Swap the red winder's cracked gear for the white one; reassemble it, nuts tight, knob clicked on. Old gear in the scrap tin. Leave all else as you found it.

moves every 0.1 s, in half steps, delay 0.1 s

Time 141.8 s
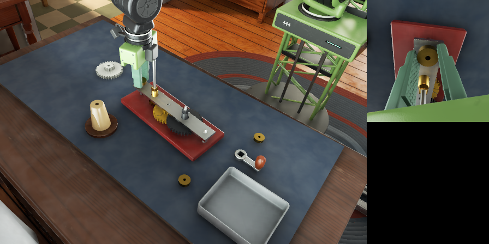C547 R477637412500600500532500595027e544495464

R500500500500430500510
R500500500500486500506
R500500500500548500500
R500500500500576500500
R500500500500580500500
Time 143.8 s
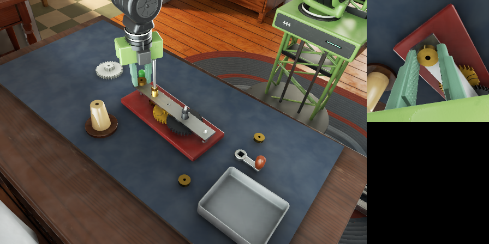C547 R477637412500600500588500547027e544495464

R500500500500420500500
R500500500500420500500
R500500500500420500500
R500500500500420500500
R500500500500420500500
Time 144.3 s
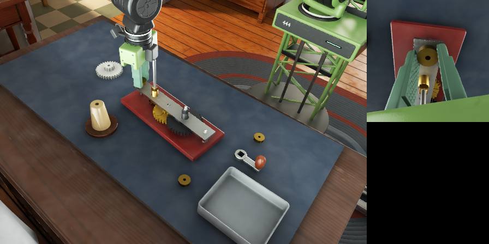C547 R477637412500600500532500595027e544495464

R500500500500424500500
R500500500500452500500
hold
hold
hold
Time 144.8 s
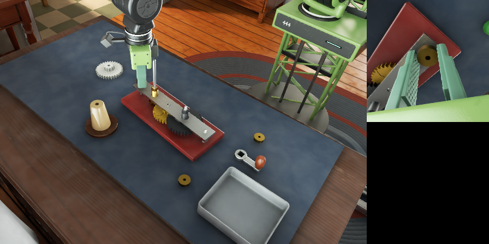C547 R477637412500600500482500598027e544495464

R500500500500534500510
R500500500500568500507
R500500500500580500500
R500500500500580500500
R500500500500580500500
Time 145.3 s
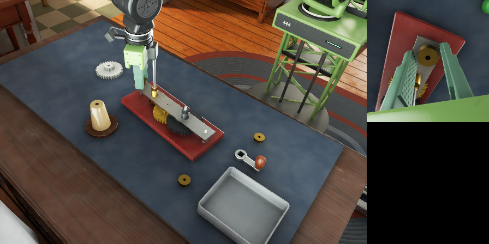C547 R477637412500600500521500598034e544495464

R500500500500580500500
R500500500500580500500
R500500500500580500500
R500500500500580500500
R500500500500580500500
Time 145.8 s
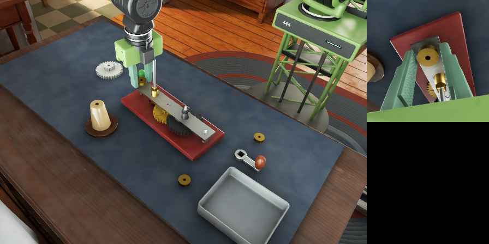C547 R477637412500600500578500562034e544495464

R500500500500580500500
R500500500500580500500
R500500500500544500490
R500500500500478500500
R500500500500434500500
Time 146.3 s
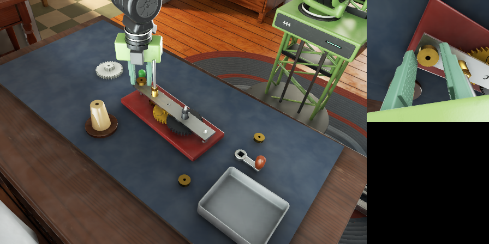C547 R477637412500600500600500495032e544495464

R500500500500420500500
R500500500500420500500
R500500500500420500494
R500500500500420500500
R500500500500420500500
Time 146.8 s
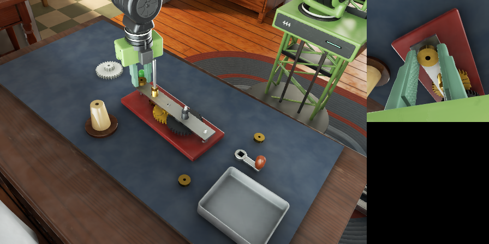C547 R477637412500600500580500560027e544495464

R500500500500420500500
R500500500500420500500
R500500500500420500500
R500500500500420500500
R500500500500430500510
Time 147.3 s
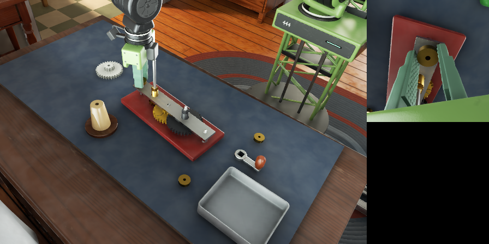C547 R477637412500600500518500598027e544495464

R500500500500486500506
R500500500500548500500
R500500500500576500500
R500500500500580500500
R500500500500580500500
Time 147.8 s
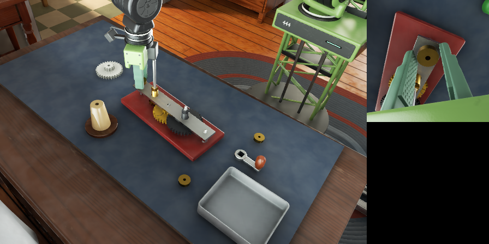C547 R477637412500600500521500598033e544495464

R500500500500580500500
R500500500500580500500
R500500500500580500500
R500500500500580500500
R500500500500580500500
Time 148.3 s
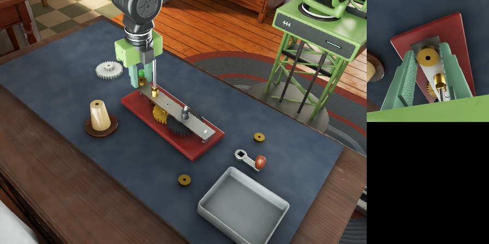C547 R477637412500600500582500557033e544495464

R500500500500580500500
R500500500500580500500
R500500500500544500491
R500500500500480500500
R500500500500434500500
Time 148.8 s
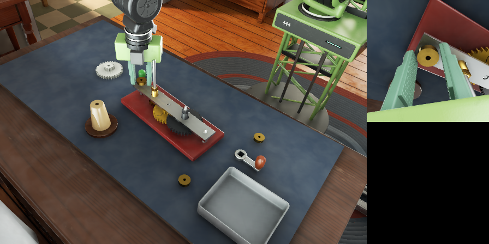C547 R477637412500600500600500495032e544495464

R500500500500420500494
R500500500500420500500
R500500500500420500500
R500500500500420500500
R500500500500420500500
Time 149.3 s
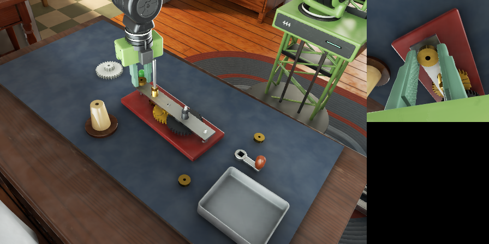C547 R477637412500600500580500560027e544495464

R500500500500420500500
R500500500500420500500
R500500500500420500500
R500500500500420500500
R500500500500430500510
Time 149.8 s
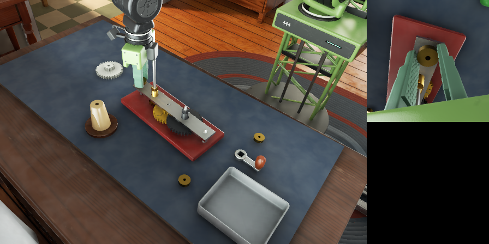C547 R477637412500600500518500598027e544495464

R500500500500486500506
R500500500500548500500
R500500500500576500500
R500500500500580500500
R500500500500580500500
